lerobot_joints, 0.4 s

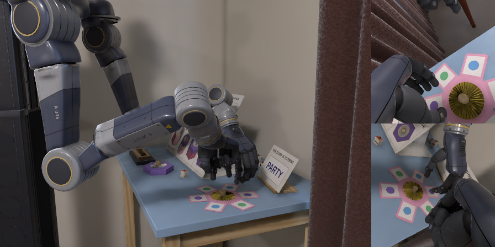R joints 19 10 -4 103 46 -98 -62, 422 -156 108, 4 15 -99, 48 86 15, 0, tips 21 44 80, 17 48 125, 6 43 74, -10 40 66, -22 39 60. L joints -10 26 -13 78 30 -77 -44, 489 -26 60, 0 2 -100, -40 92 2, 36, tips 15 -21 124, 21 -72 125, 4 -73 125, -12 -73 122, -27 -75 109. Torso joints 619. Base. Camera 369 -886 369, -1 98 -18, 100 1 -2
{"right_j1.pos": 19.0, "right_j2.pos": 10.3, "right_j3.pos": -4.0, "right_j4.pos": 102.7, "right_j5.pos": 45.6, "right_j6.pos": -98.0, "right_j7.pos": -62.3, "right_grip.pos": 0, "right_thumb_x.pos": 20.7, "right_thumb_y.pos": 44.4, "right_thumb_z.pos": 80.3, "right_index_x.pos": 17.1, "right_index_y.pos": 48.2, "right_index_z.pos": 124.7, "right_middle_x.pos": 6.0, "right_middle_y.pos": 43.3, "right_middle_z.pos": 74.2, "right_ring_x.pos": -10.3, "right_ring_y.pos": 39.9, "right_ring_z.pos": 65.7, "right_little_x.pos": -22.2, "right_little_y.pos": 39.1, "right_little_z.pos": 59.6, "left_j1.pos": -9.8, "left_j2.pos": 25.8, "left_j3.pos": -13.2, "left_j4.pos": 78.4, "left_j5.pos": 30.2, "left_j6.pos": -76.8, "left_j7.pos": -43.7, "left_grip.pos": 37, "left_thumb_x.pos": 15.0, "left_thumb_y.pos": -21.2, "left_thumb_z.pos": 124.4, "left_index_x.pos": 21.4, "left_index_y.pos": -71.7, "left_index_z.pos": 125.2, "left_middle_x.pos": 4.4, "left_middle_y.pos": -72.6, "left_middle_z.pos": 125.0, "left_ring_x.pos": -12.4, "left_ring_y.pos": -72.7, "left_ring_z.pos": 121.5, "left_little_x.pos": -27.5, "left_little_y.pos": -75.0, "left_little_z.pos": 109.4, "t1.pos": 618.5, "forward.pos": 0.0, "left.pos": 0.0, "turn_left.pos": 0.0}

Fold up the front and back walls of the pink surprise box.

{"right_j1.pos": 10.3, "right_j2.pos": 13.7, "right_j3.pos": -13.8, "right_j4.pos": 96.7, "right_j5.pos": 40.6, "right_j6.pos": -106.3, "right_j7.pos": -67.7, "right_grip.pos": 0, "right_thumb_x.pos": 20.6, "right_thumb_y.pos": 44.4, "right_thumb_z.pos": 79.9, "right_index_x.pos": 16.9, "right_index_y.pos": 48.1, "right_index_z.pos": 124.8, "right_middle_x.pos": 6.2, "right_middle_y.pos": 44.0, "right_middle_z.pos": 74.9, "right_ring_x.pos": -10.3, "right_ring_y.pos": 39.9, "right_ring_z.pos": 65.6, "right_little_x.pos": -22.2, "right_little_y.pos": 39.1, "right_little_z.pos": 59.6, "left_j1.pos": -9.2, "left_j2.pos": 39.0, "left_j3.pos": -13.5, "left_j4.pos": 62.2, "left_j5.pos": 34.8, "left_j6.pos": -79.3, "left_j7.pos": -53.7, "left_grip.pos": 37, "left_thumb_x.pos": 15.0, "left_thumb_y.pos": -21.4, "left_thumb_z.pos": 124.4, "left_index_x.pos": 21.4, "left_index_y.pos": -71.8, "left_index_z.pos": 125.2, "left_middle_x.pos": 4.4, "left_middle_y.pos": -72.7, "left_middle_z.pos": 124.9, "left_ring_x.pos": -12.4, "left_ring_y.pos": -72.8, "left_ring_z.pos": 121.5, "left_little_x.pos": -26.9, "left_little_y.pos": -74.7, "left_little_z.pos": 109.4, "t1.pos": 618.5, "forward.pos": 0.1, "left.pos": 0.0, "turn_left.pos": 0.0}
